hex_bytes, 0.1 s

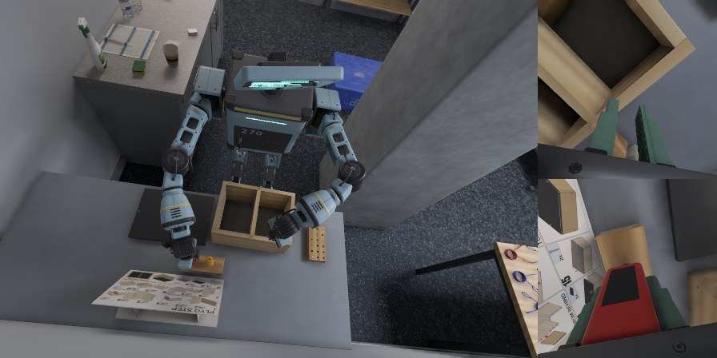R -156 1145 225, 0 100 1, 8 -1 100, 42. L 181 1049 310, -6 99 12, 45 14 -88, 20. Base. Camera 2058, 13 87 48, 99 -15 0

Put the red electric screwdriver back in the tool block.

800800800800800800B5C800800800800800800D0C800800800
